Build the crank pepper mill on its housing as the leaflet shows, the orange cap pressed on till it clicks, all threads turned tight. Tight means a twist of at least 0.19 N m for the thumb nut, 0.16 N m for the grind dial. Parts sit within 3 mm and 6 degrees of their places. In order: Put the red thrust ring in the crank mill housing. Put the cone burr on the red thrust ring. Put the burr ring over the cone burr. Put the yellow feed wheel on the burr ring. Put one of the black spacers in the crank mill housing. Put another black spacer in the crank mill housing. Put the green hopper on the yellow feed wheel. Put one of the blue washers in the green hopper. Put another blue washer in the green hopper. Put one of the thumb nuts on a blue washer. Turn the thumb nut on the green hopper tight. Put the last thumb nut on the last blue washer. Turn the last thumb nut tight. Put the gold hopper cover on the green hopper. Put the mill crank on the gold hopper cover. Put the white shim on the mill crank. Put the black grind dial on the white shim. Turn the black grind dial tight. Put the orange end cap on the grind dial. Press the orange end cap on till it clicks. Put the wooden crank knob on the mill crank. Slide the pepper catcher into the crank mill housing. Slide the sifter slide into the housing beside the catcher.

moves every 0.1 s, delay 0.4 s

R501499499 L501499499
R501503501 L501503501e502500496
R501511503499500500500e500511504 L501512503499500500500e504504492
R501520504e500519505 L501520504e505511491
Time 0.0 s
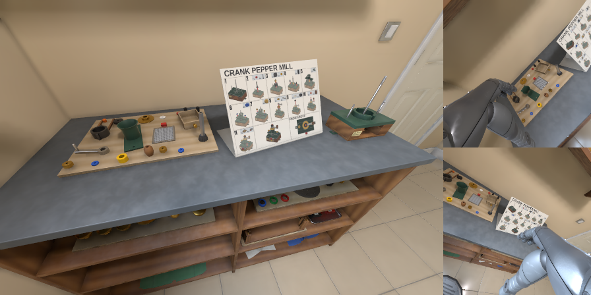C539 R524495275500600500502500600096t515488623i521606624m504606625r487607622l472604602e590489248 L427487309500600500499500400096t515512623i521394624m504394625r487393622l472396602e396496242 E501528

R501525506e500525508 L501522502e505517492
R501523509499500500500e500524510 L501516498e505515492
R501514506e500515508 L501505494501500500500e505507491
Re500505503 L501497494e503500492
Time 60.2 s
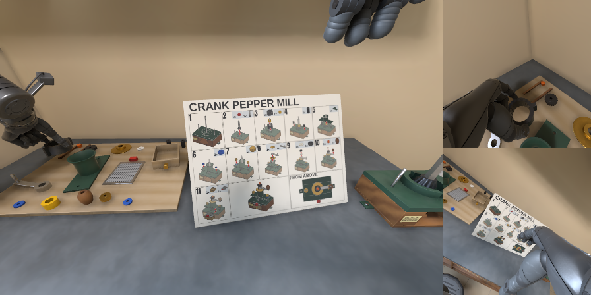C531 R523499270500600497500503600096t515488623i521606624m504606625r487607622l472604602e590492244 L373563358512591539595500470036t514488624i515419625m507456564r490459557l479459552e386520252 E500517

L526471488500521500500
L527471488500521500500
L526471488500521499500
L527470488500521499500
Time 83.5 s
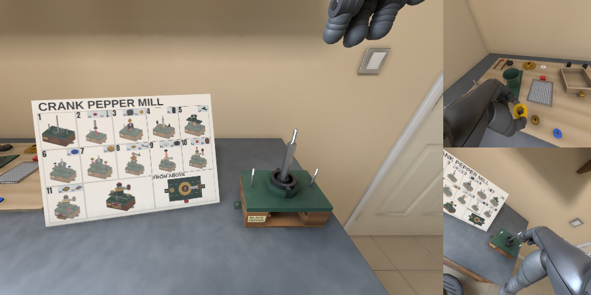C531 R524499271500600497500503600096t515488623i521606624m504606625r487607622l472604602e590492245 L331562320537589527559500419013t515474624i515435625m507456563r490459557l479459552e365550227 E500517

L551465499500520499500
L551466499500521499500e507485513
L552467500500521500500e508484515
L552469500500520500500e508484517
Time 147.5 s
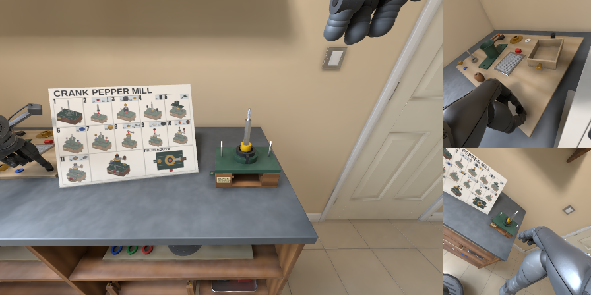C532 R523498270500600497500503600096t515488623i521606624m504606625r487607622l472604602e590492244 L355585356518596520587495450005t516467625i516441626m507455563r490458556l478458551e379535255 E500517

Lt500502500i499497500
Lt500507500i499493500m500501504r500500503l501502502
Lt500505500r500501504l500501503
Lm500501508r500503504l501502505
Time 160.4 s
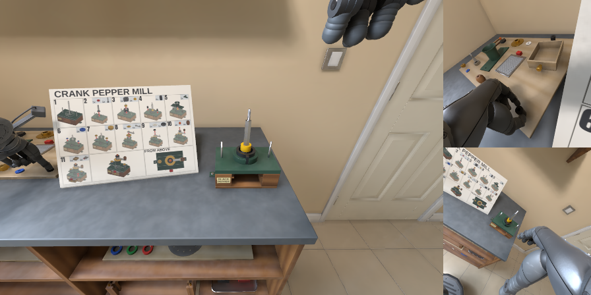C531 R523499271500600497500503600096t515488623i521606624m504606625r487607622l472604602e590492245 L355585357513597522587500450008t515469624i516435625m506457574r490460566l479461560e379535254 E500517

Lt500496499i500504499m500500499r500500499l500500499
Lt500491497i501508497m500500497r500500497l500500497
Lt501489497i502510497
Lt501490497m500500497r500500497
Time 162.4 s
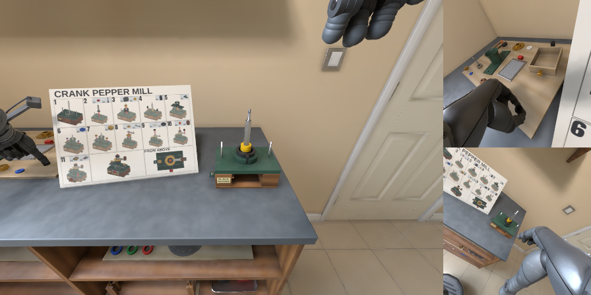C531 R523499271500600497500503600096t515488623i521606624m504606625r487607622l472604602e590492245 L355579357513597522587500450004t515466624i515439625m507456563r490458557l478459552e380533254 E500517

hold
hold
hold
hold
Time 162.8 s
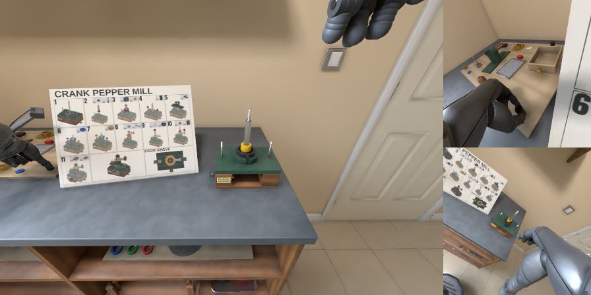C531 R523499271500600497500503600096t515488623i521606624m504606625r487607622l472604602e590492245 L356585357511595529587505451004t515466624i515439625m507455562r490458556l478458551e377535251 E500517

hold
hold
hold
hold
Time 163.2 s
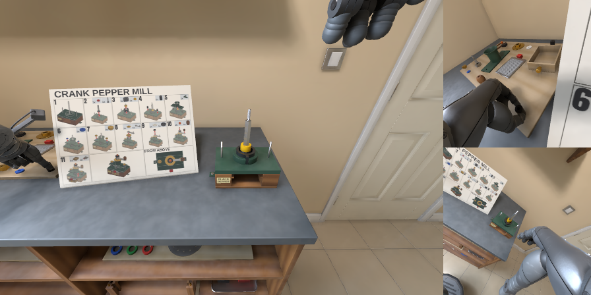C531 R523499271500600497500503600096t515488623i521606624m504606625r487607622l472604602e590492245 L356586357511595529587505451004t515466624i515439625m507455562r490458556l478458551e377536251 E500517

Lt501495499i501505499
L501499499t499500500i500501500
Lt500501500i500499500
Lt500502500i500499500
Lt500502500i500498500
Lt500503500i500497500
Lt500506500i500494500m500501504r500500503l501502502
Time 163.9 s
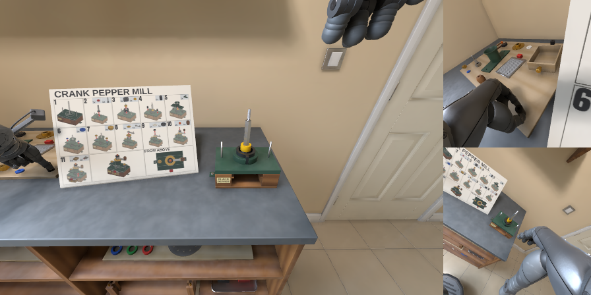C531 R523499271500600497500503600096t515488623i521606624m504606625r487607622l472604602e590492245 L356586357511595529587505451005t515466624i515438625m507455562r490458556l478458551e377536251 E500517

Lt500506500i500496500m500501506r500501504l500501503
Lr500503505l501502505
Lm499500506r500501506l500501503
L500495498m500500502
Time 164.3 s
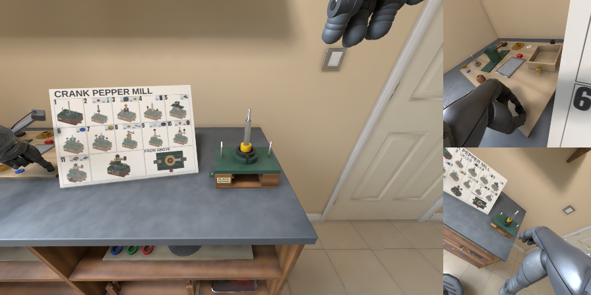C531 R523499271500600497500503600096t515488623i521606624m504606625r487607622l472604602e590492245 L356586356511595528587505451009t515469624i515435625m507455562r490458556l478458551e377536251 E500517

L498489495m500500502r500499503l500500502
L496485490m500500502r500500502
L493485484
L493489484m500500502l500500502
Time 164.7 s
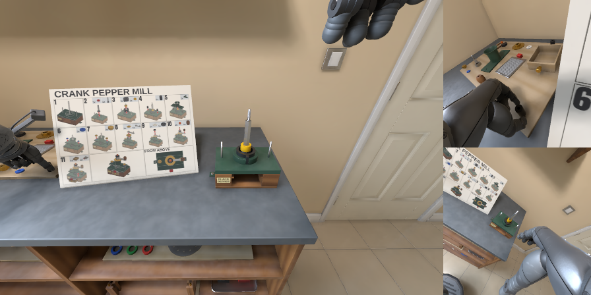C531 R523499271500600497500503600096t515488623i521606624m504606625r487607622l472604602e590492245 L356586357511595529587505451016t515474624i515432625m507456569r490460562l478460555e377536251 E500517

L495494490m500500502r500500501
hold
Lm500500502
Ll501501501
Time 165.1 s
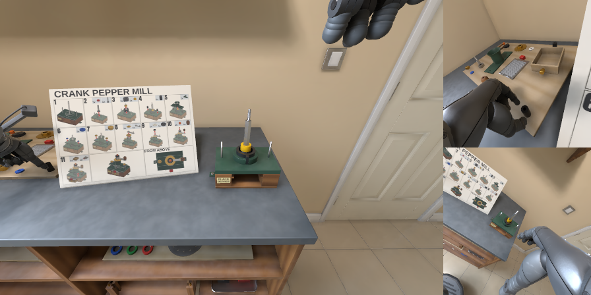C531 R523499271500600497500503600096t515488623i521606624m504606625r487607622l472604602e590492245 L354582353511595529587505451016t515474624i516432625m506456572r490460565l478460557e375535247 E500517

hold
hold
hold
L501497499
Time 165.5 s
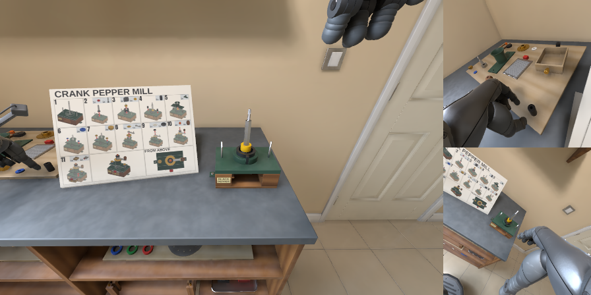C531 R523499271500600497500503600096t515488623i521606624m504606625r487607622l472604602e590492245 L352581351511595529587505451016t515474624i516432625m506456574r490460566l478460559e374536245 E500517

hold
hold
hold
L508492505498500500500
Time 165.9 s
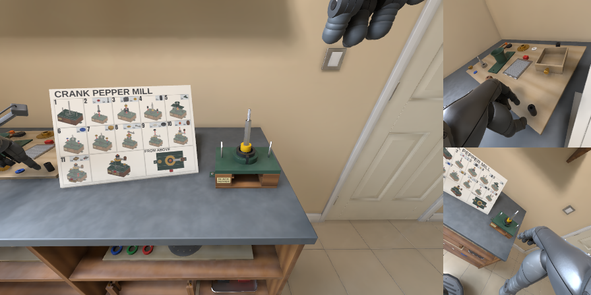C531 R523499271500600497500503600096t515488623i521606624m504606625r487607622l472604602e590492245 L352580351511595529587505451016t515474624i516432625m507456574r490460566l479461560e374536245 E500517

L515488512496500499500
L518490515495500498500
L515498512496500498500
L508501506
hold
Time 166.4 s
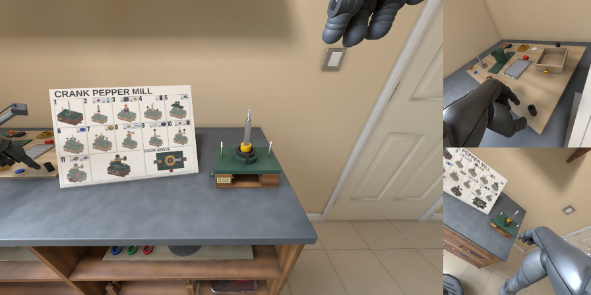C531 R523499271500600497500503600096t515488623i521606624m504606625r487607622l472604602e590492245 L354579352511596527587504451016t515474624i516432625m507456574r490460566l479461560e377533249 E500517

hold
L501498498
hold
L498503499
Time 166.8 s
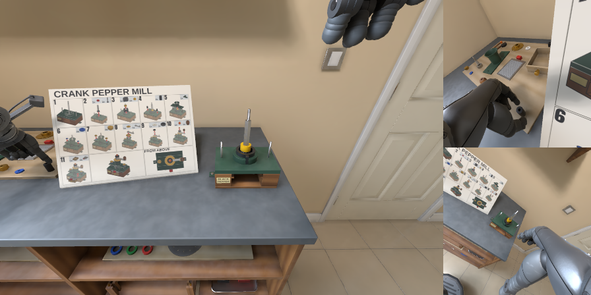C531 R523499271500600497500503600096t515488623i521606624m504606625r487607622l472604602e590492245 L358578356513597523587500450016t515474624i516432625m507456574r490460566l479461560e379532253 E500517

L491510500
L489515499
L493515499
L499511499
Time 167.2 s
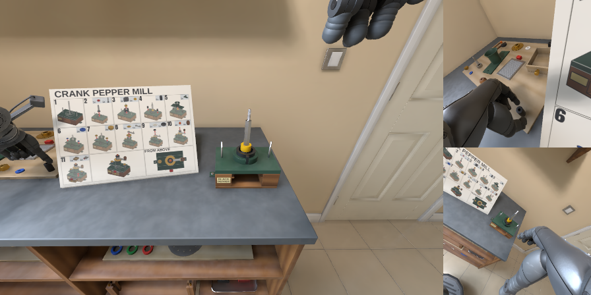C531 R523499271500600497500503600096t515488623i521606624m504606625r487607622l472604602e590492245 L359578356513596523587500450016t515474624i516432625m507456574r490460566l479461560e379532253 E500517

hold
hold
L501498499500500501500
hold
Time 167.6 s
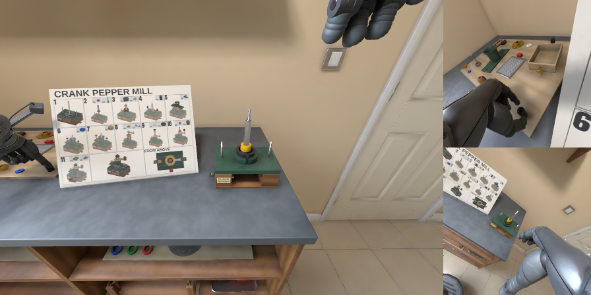C531 R523499271500600497500503600096t515488623i521606624m504606625r487607622l472604602e590492245 L355584357513596523587500450016t515474624i516432625m507456574r490460566l479461560e379535254 E500517

L501498499
Lt500497500i500502500
Lt500495500i500505500
hold
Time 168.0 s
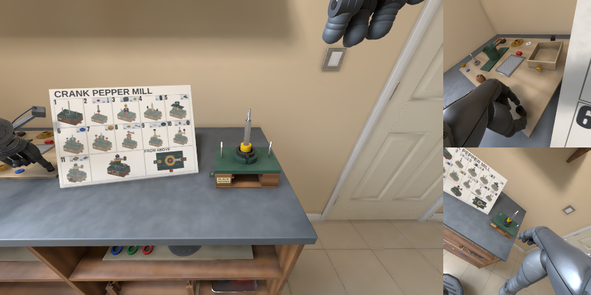C531 R523499271500600497500503600096t515488623i521606624m504606625r487607622l472604602e590492245 L355585357512597523587500451016t515474624i516432625m507456574r490460566l479461560e379535254 E500517

Lt500496500i500505500
Lt500496500i500505500
Li500505500
Lt499496500i500505500
Lt500498499i500503499
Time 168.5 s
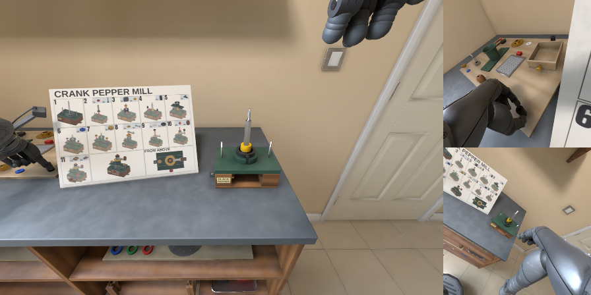C531 R523499271500600497500503600096t515488623i521606624m504606625r487607622l472604602e590492245 L355585357512597523587501451010t515470624i516435625m507456574r490460566l479461560e379535254 E500517

Lt500493498i501507498m500500498r500500498l500500498
Lt501489496i502511496m500500497r500500497
L501498499l501500497
L501494499t501488496i502512496m500500497r500500497l501499497
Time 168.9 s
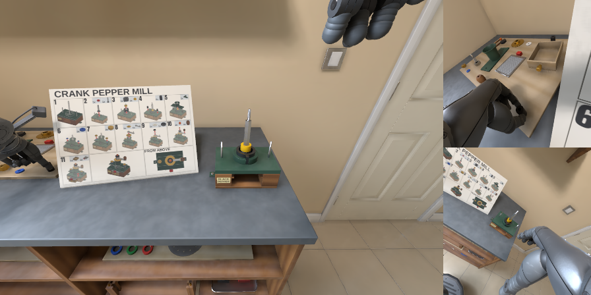C531 R523499271500600497500503600096t515488623i521606624m504606625r487607622l472604602e590492245 L355585357512597523587501451006t515468625i515439626m507456574r490460566l479461560e379535254 E500517

L501488499i502511496m500500497r500500497
L501480499m500500497r500500497l500500498
L501477499m500500497r500500497l500500498
hold
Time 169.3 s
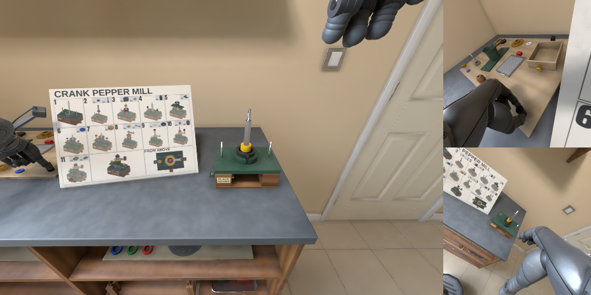C531 R523499271500600497500503600096t515488623i521606624m504606625r487607622l472604602e590492245 L355585356512597523587501451004t515467624i516440625m507456572r490460563l479461557e379535254 E500517

L501496499m500500497r500499497l500499498
hold
Lt502489497m500500497r500499498l500499498
L501499499
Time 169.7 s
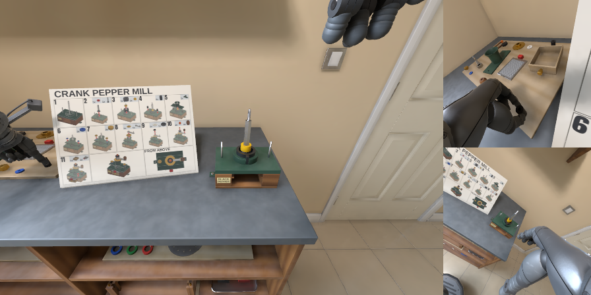C531 R523499271500600497500503600096t515488623i521606624m504606625r487607622l472604602e590492245 L355579357512597523587501451004t515467624i516440625m507456569r490460560l479461555e379533254 E500517

Lm500499497r499499498
hold
hold
hold
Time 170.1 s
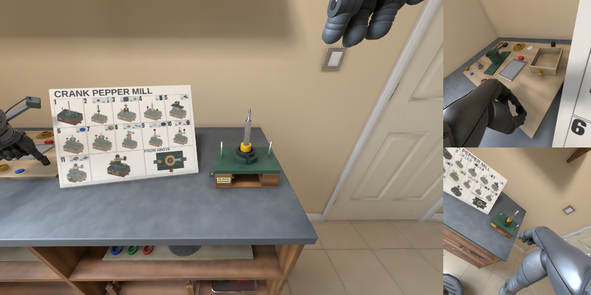C531 R523499271500600497500503600096t515488623i521606624m504606625r487607622l472604602e590492245 L355579357512597523587501451004t515467624i516440625m507456565r490459558l479459552e380533254 E500517

L501499499
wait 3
L501506499
L501513499501500501500
L501516498
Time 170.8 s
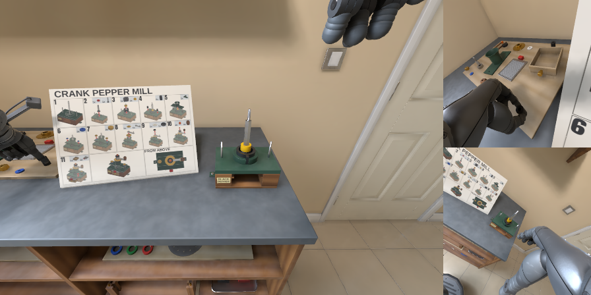C531 R523499271500600497500503600096t515488623i521606624m504606625r487607622l472604602e590492245 L355579357512597523587501451005t516467624i516440625m507455563r490458556l478459551e379533254 E500517

L501511499
L501505499500500501500
hold
hold
Lt501491498i501508498r500499500l500499500
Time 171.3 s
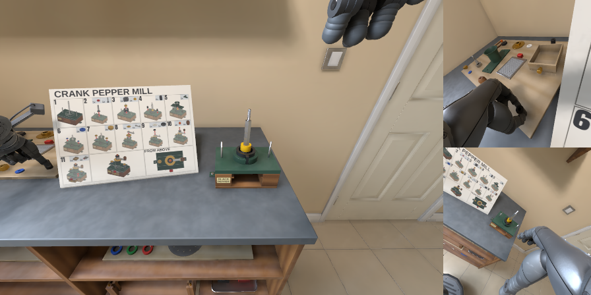C531 R523499271500600497500503600096t515488623i521606624m504606625r487607622l472604602e590492245 L355584356512597523587502451005t516467624i516440625m507455563r490458556l478459551e379534253 E500517

Lt500497499i500503499
Lt500501500i500499500r500501500l500501500
Li500499500r500501500l500501500
Lt500502500i500498500
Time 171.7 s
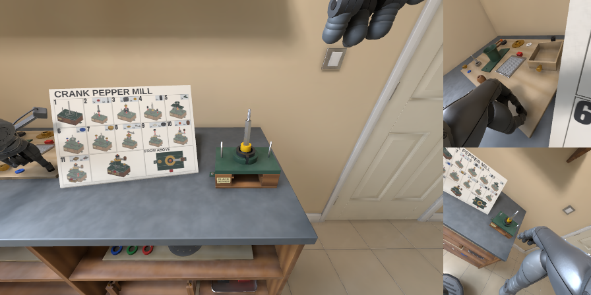C531 R523499271500600497500503600096t515488623i521606624m504606625r487607622l472604602e590492245 L355585357511597523587502451005t516467624i516440625m507455563r490458556l478459551e379535253 E500517

Lt500502500i500498500
Lt500506500i500494500m500500502r500500501l501500501
Lt500505500i499494500r500501502l501502503
Lm500502507r500501506l501501505
Lm500502508r500501504
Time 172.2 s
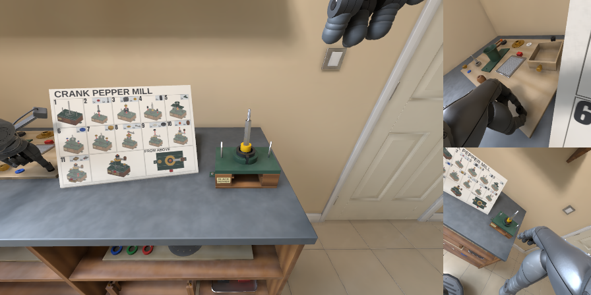C531 R523499271500600497500503600096t515488623i521606624m504606625r487607622l472604602e590492245 L355585357511597523587502451008t515469624i516438626m507455563r490459556l478459551e379535253 E500517

L501497498m500502505r500500503l500500502
L500492496m500501503r500500502l500500502
L497486493m499500502r500500502
L494484487r500500502
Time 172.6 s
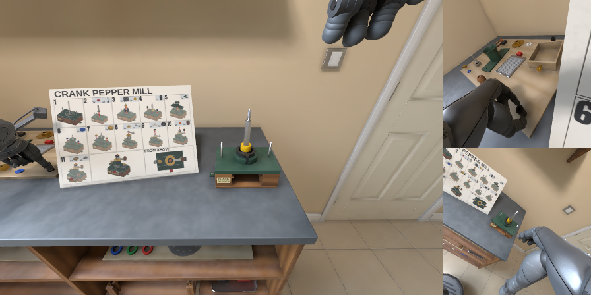C531 R523499271500600497500503600096t515488623i521606624m504606625r487607622l472604602e590492245 L355585357511597523587502451015t515474624i515432626m507456567r490460560l478461555e379535253 E500517

L492487484m500499502r500500502l501500502
L495493487m500499502r500500502
L498496494r500500502
hold
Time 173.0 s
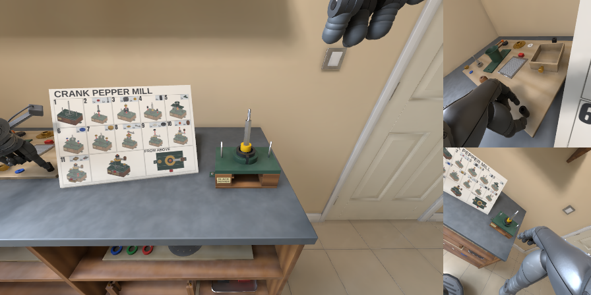C531 R523499271500600497500503600096t515488623i521606624m504606625r487607622l472604602e590492245 L354582355511597523587502451015t515474624i515431626m506458572r490460563l478461557e378534252 E500517

hold
hold
L509492505500500499500e503501507
L516488512e508497514
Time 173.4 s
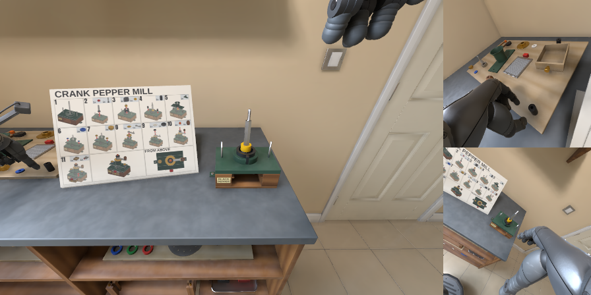C531 R523499271500600497500503600096t515488623i521606624m504606625r487607622l472604602e590492245 L352580351511597523587502451016t515474624i515431626m506457574r490460565l479461559e376534248 E500517

L519491515499500498500
L515498511
L508501505
L503500501
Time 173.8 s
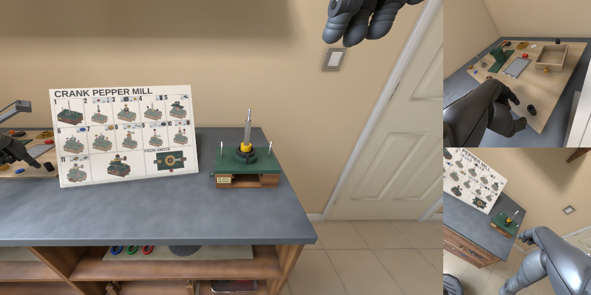C531 R523499271500600497500503600096t515488623i521606624m504606625r487607622l472604602e590492245 L355578354512597523587501450016t515474624i515431626m506457574r490460566l479461559e377534250 E500517

hold
hold
hold
L495506499
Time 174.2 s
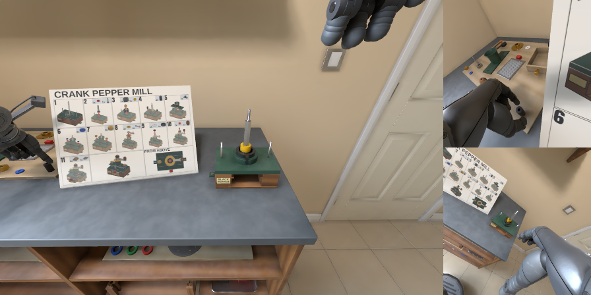C531 R523499271500600497500503600096t515488623i521606624m504606625r487607622l472604602e590492245 L358579357513597522587500451016t515474624i515431626m506457574r490460566l479461559e379533254 E500517

L489513499
L490518499
L496514500
L500507499
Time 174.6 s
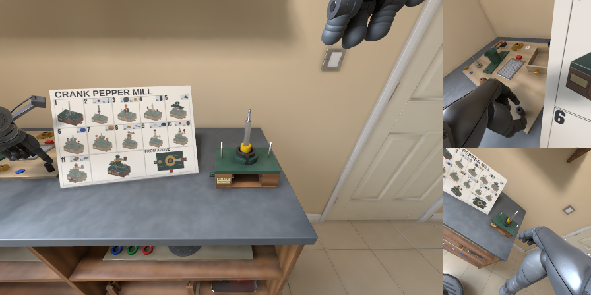C531 R523499271500600497500503600096t515488623i521606624m504606625r487607622l472604602e590492245 L358579357513597522587500451016t515474624i515431626m506457574r490460566l479461559e379533254 E500517

hold
hold
hold
L501499499
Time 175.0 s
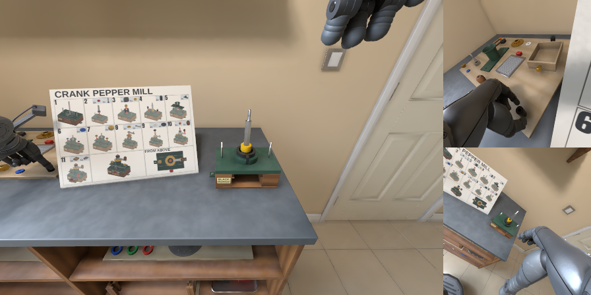C531 R523499271500600497500503600096t515488623i521606624m504606625r487607622l472604602e590492245 L355585357513597522587500451016t515474624i515431626m506457574r490460566l479461559e379535254 E500517

Lt500496500i500506500
hold
Lt500496500i500506500
Lt500496500i501506500
Li501506500
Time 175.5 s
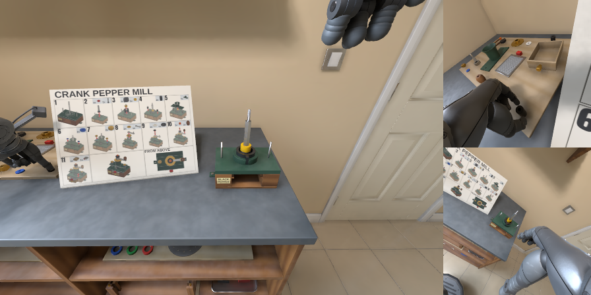C531 R523499271500600497500503600096t515488623i521606624m504606625r487607622l472604602e590492245 L355586357513597522587500451016t515474624i515431626m506457574r490460566l479461559e379536254 E500517

Lt500497500i501506500
Lt500499500i500503499
Lt500495499i500506498m500500499r500500499l500500499
Lt500490497i501510496m500500497r500500497l500500497
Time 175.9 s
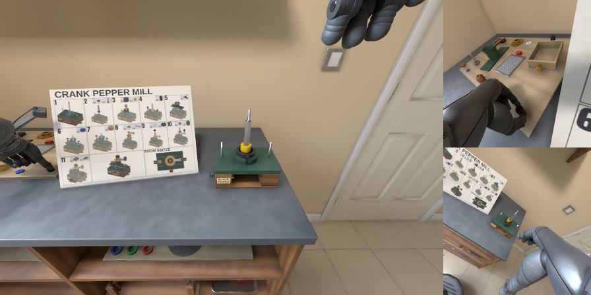C531 R523499271500600497500503600096t515488623i521606624m504606625r487607622l472604602e590492245 L355586357513597522587500451008t515470624i515438626m506457574r490460566l479461559e379536254 E500517

Lt501488496i502511496
L501496499t501487496i502512496m500500497r500500497l501499497
L501492499m500500497r500500497l501499498
L501484499t501488497m500500497l501499498
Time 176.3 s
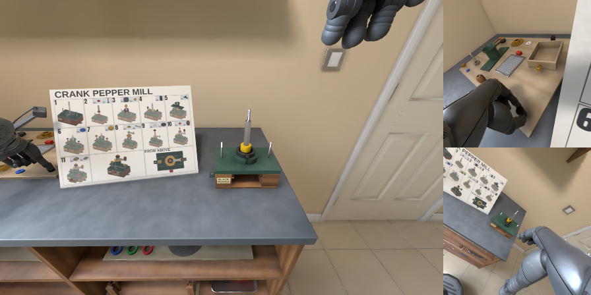C531 R523499271500600497500503600096t515488623i521606624m504606625r487607622l472604602e590492245 L355586357513597522587500451006t515470625i516441626m506456574r490460566l479461559e379536254 E500517

L501476499m500500497r500500497l500500498
L501478499
L502490499m500500497r500499497l500500498
L501501499
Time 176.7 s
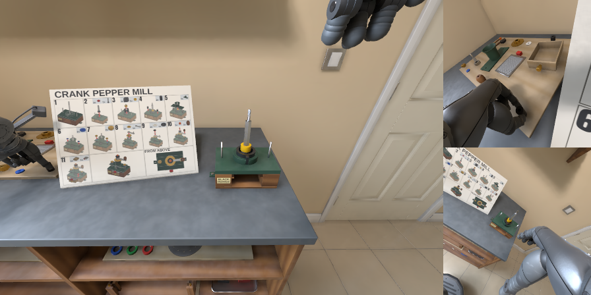C531 R523499271500600497500503600096t515488623i521606624m504606625r487607622l472604602e590492245 L355585357513597522587500451005t515468624i516442625m506456570r490460562l479460556e379535254 E500517

hold
Li502511496m500500497r500499498l500499498
hold
hold
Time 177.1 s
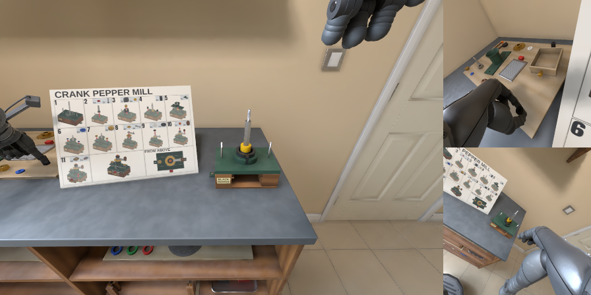C531 R523499271500600497500503600096t515488623i521606624m504606625r487607622l472604602e590492245 L355579357513597522587500451005t515469624i516442626m506456567r490460558l479460553e379534254 E500517

Lm500499499r499498499
L501499499
L500506499499500497500
L499514500499500494500
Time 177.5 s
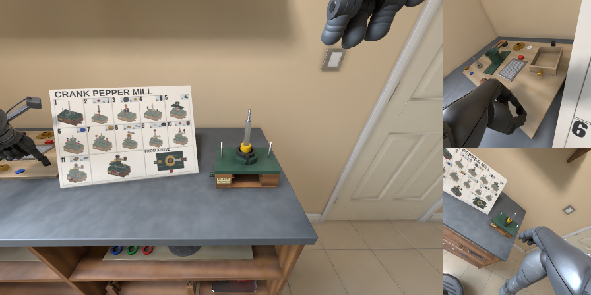C531 R523499271500600497500503600096t515488623i521606624m504606625r487607622l472604602e590492245 L355579357513597522587500451005t515468624i516442625m506456564r490459556l478459551e379534254 E500517

L499516500499500494500
L500512499
L501505499
hold
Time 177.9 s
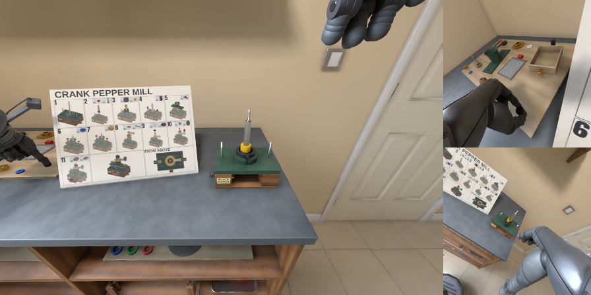C531 R523499271500600497500503600096t515488623i521606624m504606625r487607622l472604602e590492245 L355581357515596521587497451005t515468624i516442625m506455563r490457556l478459551e379534255 E500517

hold
hold
hold
Lt501494498i501506498
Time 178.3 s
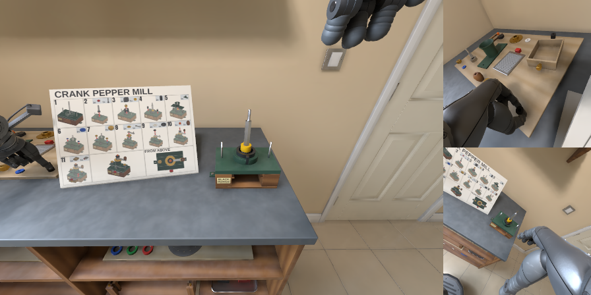C531 R523499271500600497500503600096t515488623i521606624m504606625r487607622l472604602e590492245 L355586357519596521587493451005t515468624i516442625m506455563r490457556l478459551e379536255 E500517

Lt500499500i500500501
Lt500501500i500499500
Lt500502500i500499500
Lt500502500i500498499
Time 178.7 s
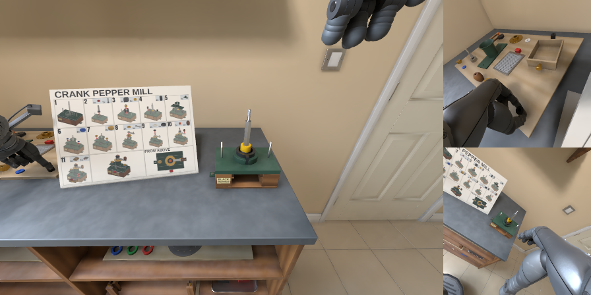C531 R523499271500600497500503600096t515488623i521606624m504606625r487607622l472604602e590492245 L355586357519596521587493451005t515468624i516442625m506455563r490457556l478459551e379536256 E500517

Lt500503500i499497500
Lt500506500i499492500m500502503r500502504l500500502
Lt500504500m500501504r500501504l500501503
Lt500502500m500501507r500502507l501502506
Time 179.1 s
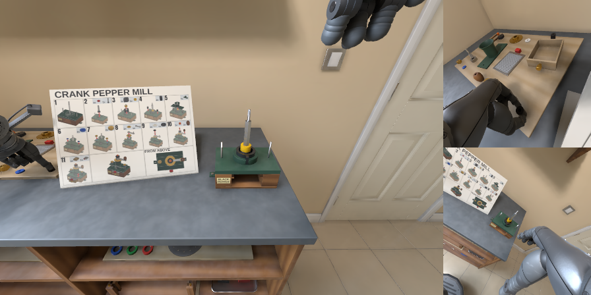C531 R523499271500600497500503600096t515488623i521606624m504606625r487607622l472604602e590492245 L355586357519596521587493451009t515471624i516440626m506455563r490457556l478459551e379536256 E500517

Lr500500504l500501503
Lr500500504
Lm500500502r500500502l500500502
L500495497m500500502r500500502
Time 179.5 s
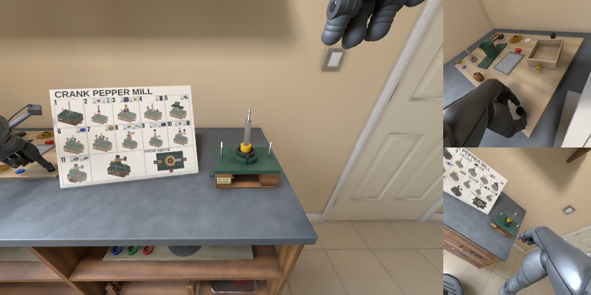C531 R523499271500600497500503600096t515488623i521606624m504606625r487607622l472604602e590492245 L355586357519596521587493451016t515476624i515433626m507456566r490458559l478459553e379536256 E500517

L499489494m500500502r500500502
L496485489m500500502l501500502
L493485484m500500502r500501501
L493490484m500500502
L497494491
